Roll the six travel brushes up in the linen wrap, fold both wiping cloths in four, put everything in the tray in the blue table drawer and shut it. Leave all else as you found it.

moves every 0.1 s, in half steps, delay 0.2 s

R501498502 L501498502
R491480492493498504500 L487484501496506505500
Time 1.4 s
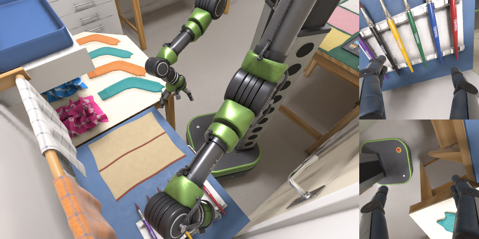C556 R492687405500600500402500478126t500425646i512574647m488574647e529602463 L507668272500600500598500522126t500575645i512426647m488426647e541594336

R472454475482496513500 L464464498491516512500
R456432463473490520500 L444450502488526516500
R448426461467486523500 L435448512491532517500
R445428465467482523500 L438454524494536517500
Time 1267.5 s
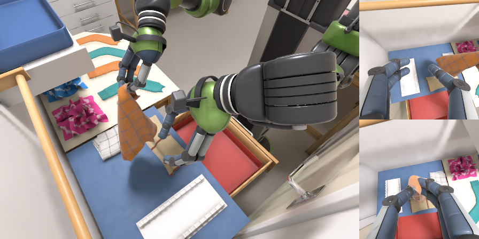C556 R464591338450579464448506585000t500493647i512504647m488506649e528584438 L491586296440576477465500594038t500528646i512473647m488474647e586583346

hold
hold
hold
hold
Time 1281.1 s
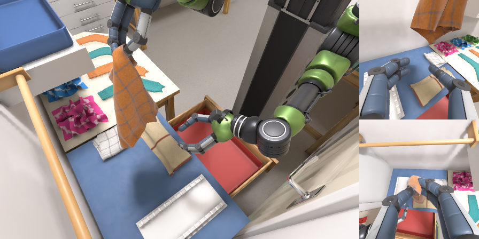C556 R468565339459575448427507568000t500493647i512504647m488505649e519581430 L500627323408538496495499600038t500528646i512473647m488474647e609586370

R513500506496484502500 L507500490499512504500
R514498508497484500500 L504500491499512504500
R513498509497484500500 L503502492501512506500
R511498508499484502500 L499502494501514506500
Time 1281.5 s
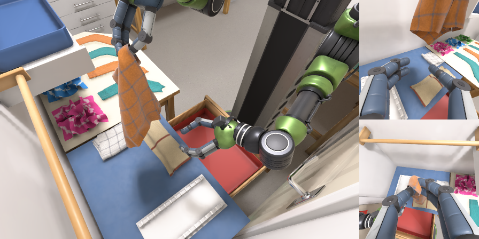C556 R469565339463574444422507562000t500493647i512504647m488505649e519581431 L500628321407536502502500600038t500528646i512473647m488474647e606587367

R510500507497484500500 L498502496501512506500
R511500505496486502500 L497500498499512504500
R513500506496486502500 L494500498499512504500
R514498508498484503500 L493500500501512506500
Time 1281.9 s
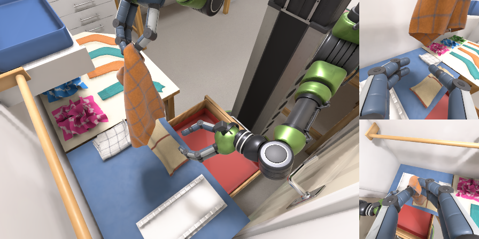C556 R471565340468573440416508554000t500493647i512504647m488505649e519581432 L500628319406532510510499599038t500528646i512473647m488474647e602587362

R511498508499484502500 L490502500501512506500
R511498508499484502500 L489502502501512506500
R511498505497484500500 L486502502501512506500
R513498506497484500500 L488504504501512506500
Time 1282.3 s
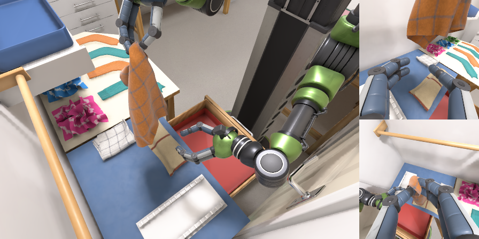C556 R474565341473572436411507545000t500493647i512504647m488505649e519582433 L499629319406529517518499598038t500528646i512473647m488474647e599586358

R513500506496486502500 L488502504501512506500
R511500508496486502500 L488502504499512504500
R511498508496486502500 L488502504499512504500
R513498506499484502500 L488504504501514506500
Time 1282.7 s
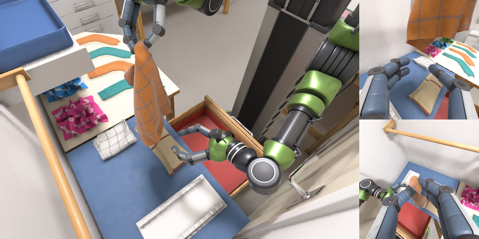C556 R476565342479570432407507536000t500493647i512504647m488505649e519582433 L496629320406525525525499597038t500528646i512473647m488474647e595585353

R513498506499484502500 L486502502502512504500
R511500505499484502500 L486502502502512504500
R510500507497486500500 L488502504500510503500
R508498506497490500500 L490500503499508504500
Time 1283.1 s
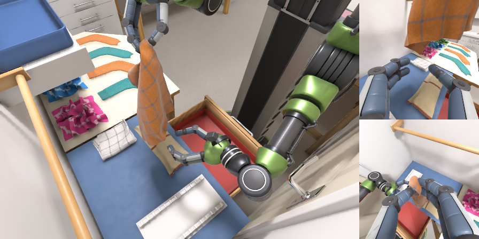C556 R478565343486569429404506526000t500493647i512503647m488505649e518581434 L493630320408522533534500594038t500528646i512473647m488474647e589584347

R508498506499492502500 L495500504500506503500
hold
L500498503500502500500
L502498501
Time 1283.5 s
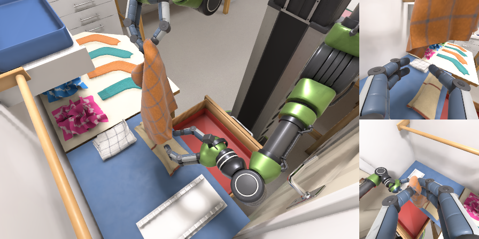C556 R479565343489568428402506521000t500493647i512503647m488505649e518581434 L492630320409520537537500593038t500528646i512473647m488474647e587583344

hold
hold
hold
hold
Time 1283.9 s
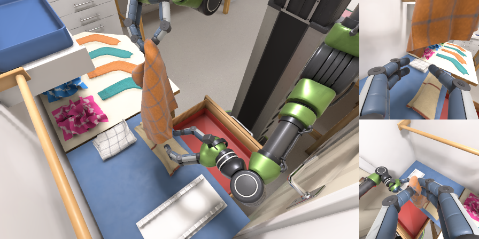C556 R479565343489568428402506520000t500493647i512503647m488505649e518581434 L492630320409520537538500593038t500528646i512473647m488474647e586582343

hold
hold
hold
hold
hold
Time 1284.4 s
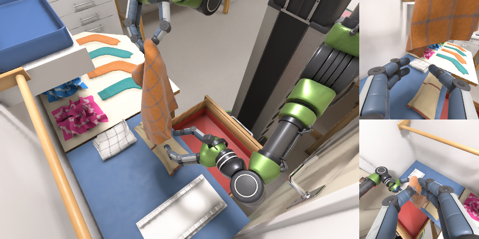C556 R479565343489568428402506520000t500493647i512503647m488505649e518581434 L492630320409521537538500593038t500528646i512473647m488474647e586582343

hold
hold
hold
hold
hold
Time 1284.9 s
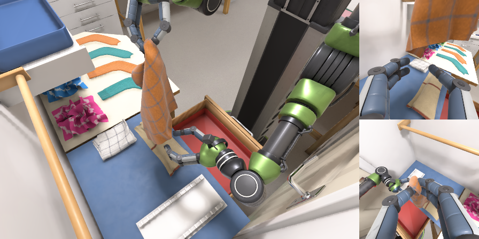C556 R479565343489568428402506520000t500493647i512503647m488505649e518581434 L492630320409521537538500593038t500528646i512473647m488474647e586582343

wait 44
L500500503500500503500
L498504503502500504500
L495510507503500507500
L494514508504500508500
L496520509503500510500
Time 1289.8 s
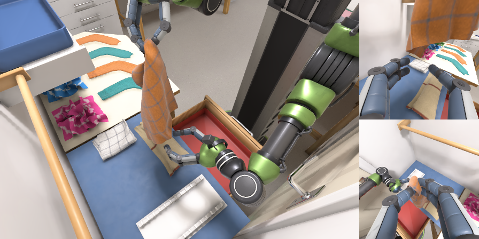C556 R479565343489568428402506520000t500493647i512503647m488505649e518581434 L491631321409519537538500593038t500528646i512473647m488474647e586582343

L493520510505500511500
L493520510505500511500
L493518510503500510500
L497514508501500508500
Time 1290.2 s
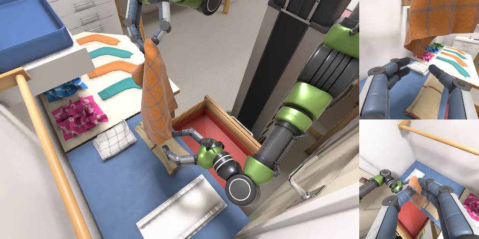C556 R479565343489568428402506520000t500493647i512503647m488505649e518581434 L490634322408512538538500593038t500528646i512473647m488474647e583581340

L498510506501500506500
hold
hold
hold
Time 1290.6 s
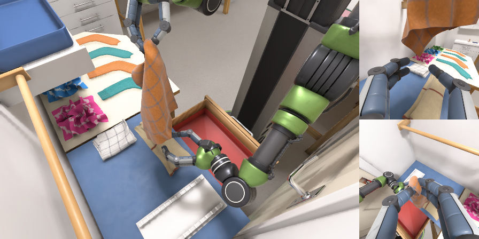C556 R479565343489568428402506520000t500493647i512503647m488505649e518581434 L489637323408507538538500593038t500528646i512473647m488474647e578578336

R503498502 L502498504
R505498503 L504498505502500501500
R508498506 L505496506502502501500
R510496510 L507496507502502504500
R512496511 L510496510
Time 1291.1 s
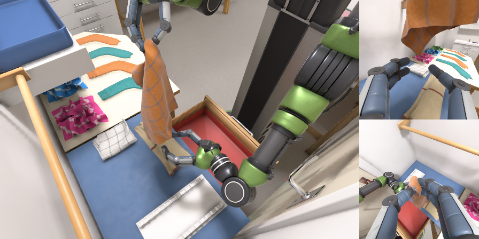C556 R479565343489568428402506520000t500493647i512503647m488505649e518581434 L489637323408507538538500593038t500528646i512473647m488474647e578578335

R514496512 L512496511502502504500
R515496510 L513496509
R515496510 L511494508502502504500
R515496510 L510494510
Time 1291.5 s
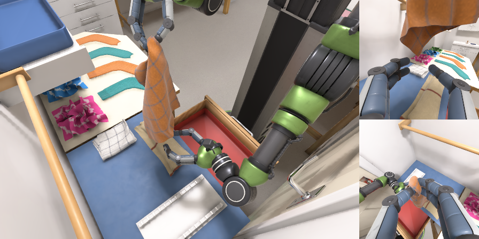C556 R481565345489568428402506520000t500493647i512503647m488505649e519582435 L490637324408504539539500592038t500528646i512473647m488474647e579578336

R514496512 L510496510502502504500
R514496512 L510496510
R514496512 L510496510501502506500
R515496510 L512496511
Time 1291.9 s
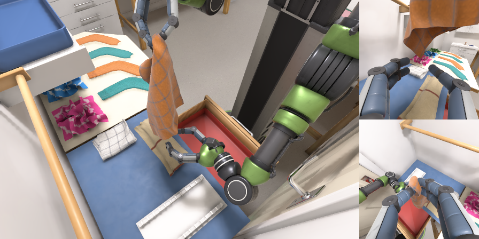C556 R483564346489568428402506520000t500493647i512503647m488505649e520583436 L492636326408502540540500592038t500528646i512473647m488474647e580579337

R515496510 L510496510502502504500
R515496510 L512496511500502503500
R515496510 L510494510502502504500
R515496510 L512496511502502504500
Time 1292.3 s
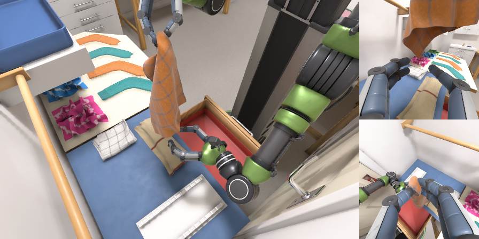C556 R486564348489568428402506520000t500493647i512503647m488505649e522583437 L494636327409500541541500591038t500528646i512473647m488474647e581579338

R514496512 L511496508502502504500
R514496512 L511496508500502503500
R514496512 L510496510500502503500
R515496510 L512496511502502504500
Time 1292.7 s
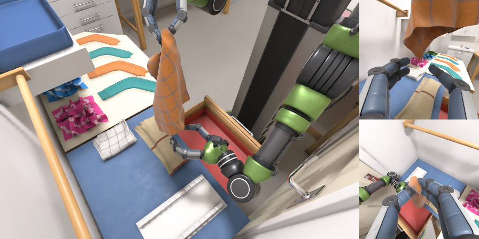C556 R488563350489568428402506520000t500493647i512503647m488505649e523584439 L496635329409497542542500591038t500528646i512473647m488474647e581580338

R515496510 L512496511502502504500
R515496510 L510496510502502504500
R515496510 L510496510500502503500
R515496510 L510496510500502503500
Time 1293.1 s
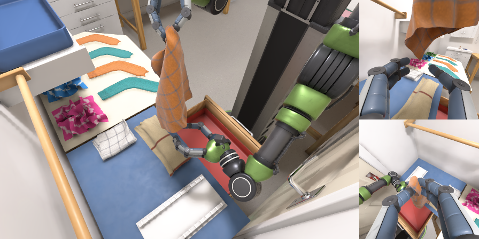C556 R490563351489568428402506520000t500493647i512503647m488505649e525584440 L497635330410495543543500590038t500528646i512473647m488474647e582580339

R512496511 L510496510502502504500
R514496512 L510496510502502504500
R514496512 L510496510502502504500
R513496509 L511496508500502503500
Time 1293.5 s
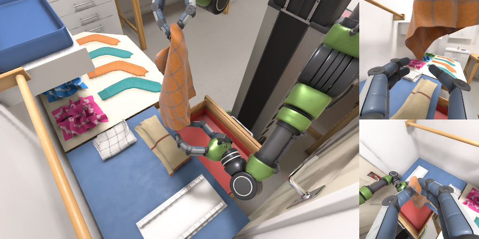C556 R493562353489568428402506520000t500493647i512503647m488505649e526585441 L499634332411492544544500590038t500528646i512473647m488474647e583581340

R513496509 L511496508500502503500
R511496508 L510496507500502503500
L505496506500502503500
hold
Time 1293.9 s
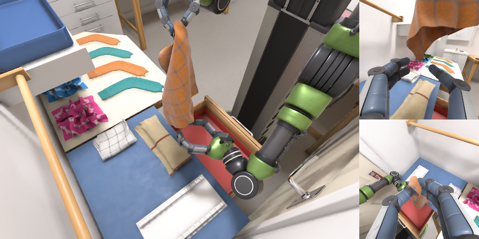C556 R494562354489568428402506520000t500493647i512503647m488505649e527585442 L501634333411490545545500589038t500528646i512473647m488474647e584581341

hold
hold
hold
hold
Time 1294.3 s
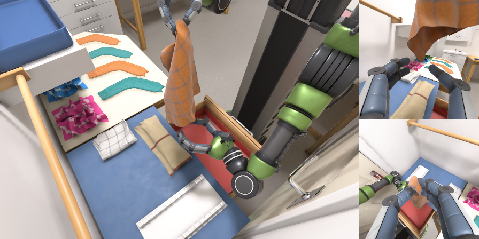C556 R495561355489568428402506520000t500493647i512503647m488505649e528585442 L501634333412489546546500589038t500528646i512473647m488474647e584581341

hold
hold
hold
hold
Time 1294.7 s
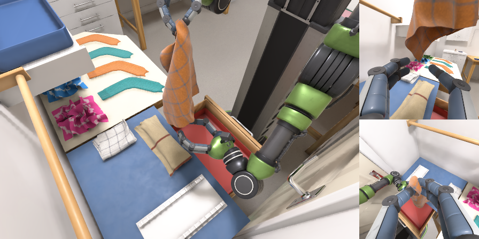C556 R495561355489568428402506520000t500493647i512503647m488505649e528585442 L501634333412489546546500589038t500528646i512473647m488474647e584581341

hold
hold
hold
hold
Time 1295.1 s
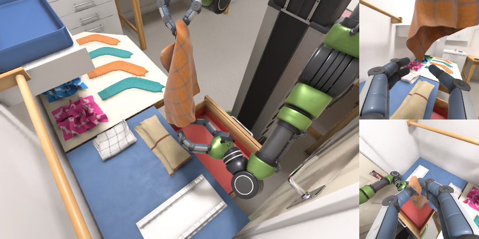C556 R495561355489568428402506520000t500493647i512503647m488505649e528585442 L501634333412489546546500589038t500528646i512473647m488474647e584581341

hold
hold
hold
hold
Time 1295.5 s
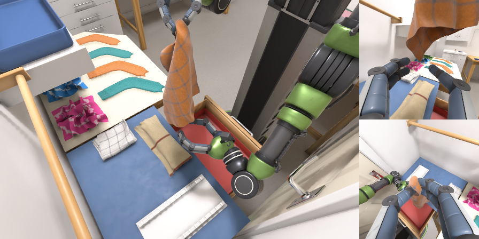C556 R495561355489568428402506520000t500493647i512503647m488505649e528585442 L501634333412489546546500589038t500528646i512473647m488474647e584581341

hold
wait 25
L499498502
L496498499
L490498498
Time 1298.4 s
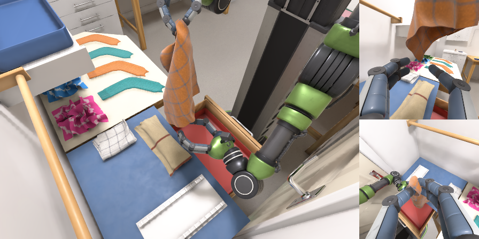C556 R495561355489568428402506520000t500493647i512503647m488505649e528585442 L501634333412489546546500589038t500528646i512473647m488474647e584581341

L485498497498502499500
L482498495
L481496496500502497500
L480496501500502497500
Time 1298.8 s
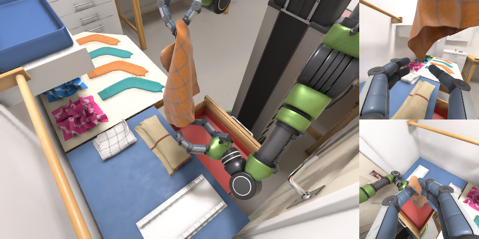C556 R495561355489568428402506520000t500493647i512503647m488505649e528585442 L499634333412489546546500589038t500528646i512473647m488474647e582580339

L479494505498504499500
L482492512
L484490516500504500500
L485490518
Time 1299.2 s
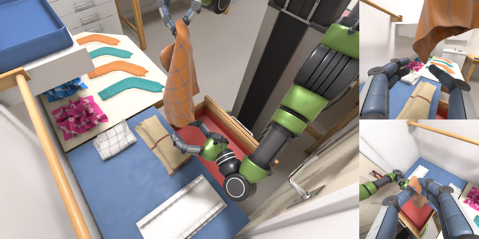C556 R495561355489568428402506520000t500493647i512503647m488505649e528585442 L496633332413491548548500588038t500528646i512473647m488474647e578578336

L487490518500504500500
L487490518
L487490518
L486490520
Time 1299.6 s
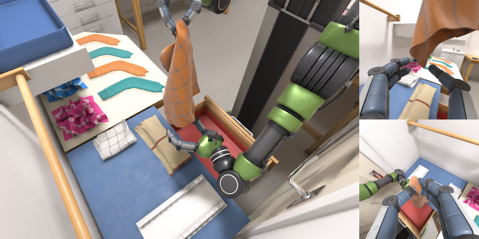C556 R495561355489568428402506520000t500493647i512503647m488505649e528585442 L492632335414491550550500587038t500528646i512473647m488474647e576578337

L489490519
L489490519
L490490517
L492492514
